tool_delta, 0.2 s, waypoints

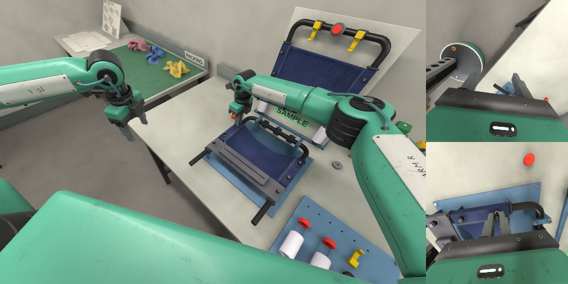R 122 540 566, 0 100 -1, 70 0 71, 13. L -257 401 381, 0 100 0, 27 0 96, 72. Base. Head 15 51. Camera 1451, 0 78 63, 100 0 0

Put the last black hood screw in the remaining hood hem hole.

R501500507500500500487 L500500500 B500500500
